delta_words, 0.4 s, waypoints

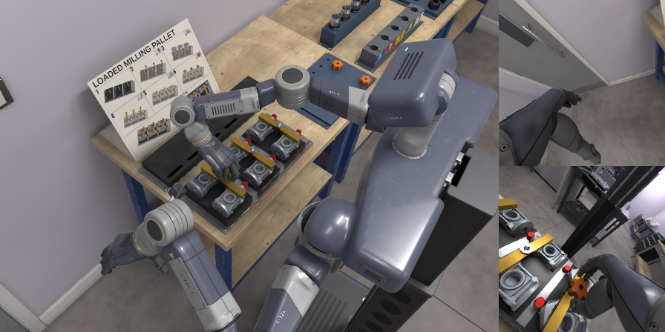R -42 1108 784, 0 100 0, 86 0 -51, 43, tips 15 17 124, 24 76 125, 6 76 125, -10 40 66, -22 39 60. L -211 943 413, 7 99 -13, 97 -10 -24, 96, tips 15 12 123, 21 -106 124, 4 -106 125, -13 -107 122, -28 -104 102. Base. Camera 1215, 3 81 59, 100 -3 0

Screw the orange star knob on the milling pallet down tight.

R left 1 near 1 tipaway 0 close 10t500505500i500496500m501495500r500500500l500501500 L left 1 near 1 B500500500
